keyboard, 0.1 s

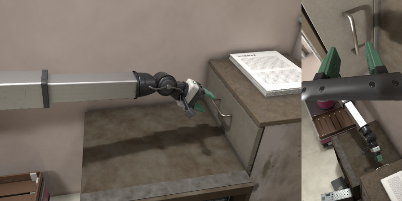R 199 549 803, 85 50 14, -50 86 -8, 50. Camera 665, 0 56 83, 100 0 0

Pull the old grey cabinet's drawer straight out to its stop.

> d8 f7 w2 q1 x11
